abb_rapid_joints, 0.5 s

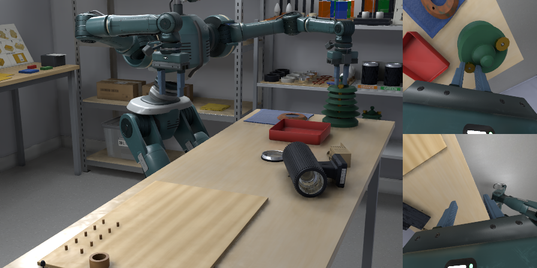R joints 131 67 -124 94 -75 94 103, 443 -408 989, 0 0 -100, -99 -17 0, 61. L joints 105 50 -106 68 101 -90 -15, 550 386 931, -1 0 -100, 52 85 -1, 24. Torso joints 314. Base. Camera 1691 -1504 1311, -69 67 -27, 70 71 -1
T_ROB_R: MoveAbsJ [131.4,66.7,-124.2,94.0,-74.6,93.7,103.5], vmax, fine, tool0;
T_ROB_R: g_MoveTo 60.7;
T_ROB_L: MoveAbsJ [104.7,49.7,-106.0,67.7,100.7,-90.0,-14.9], vmax, fine, tool0;
T_ROB_L: g_MoveTo 23.6;
Set_torso [314.4];
Set_base [0.0,0.0,0.0];

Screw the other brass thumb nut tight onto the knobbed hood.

T_ROB_R: MoveAbsJ [131.4,66.5,-124.2,93.8,-74.5,93.8,103.5], vmax, fine, tool0;
T_ROB_L: MoveAbsJ [104.1,50.1,-104.9,69.0,99.3,-89.3,-79.6], vmax, fine, tool0;
T_ROB_L: g_MoveTo 13.6;
Set_base [0.0,-0.2,0.0];
